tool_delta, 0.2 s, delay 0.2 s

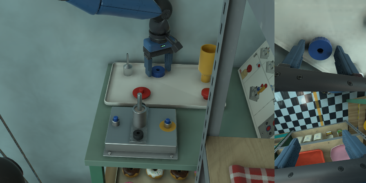R -160 520 208, 0 100 0, 9 0 100, 94. L 67 659 961, 0 100 0, -90 0 -43, 66. Base. Camera 682, -1 62 79, 100 1 0

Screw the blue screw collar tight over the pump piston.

R500500500 L500500501500499500473 B500500500
